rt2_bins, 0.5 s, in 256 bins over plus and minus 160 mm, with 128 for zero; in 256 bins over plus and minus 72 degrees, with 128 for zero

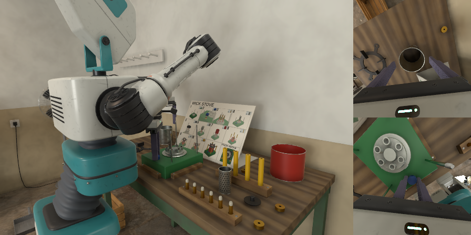R 292 29 71, 0 0 -100, -71 -70 0, 31. L 568 335 126, 0 0 -100, 97 -26 0, 118. Base. Camera -178 -694 398, 62 76 -18, 77 -64 -3

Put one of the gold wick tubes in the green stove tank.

0 128 128 129 128 128 128 164 128 128 128 128 128 128 20 128 128 128
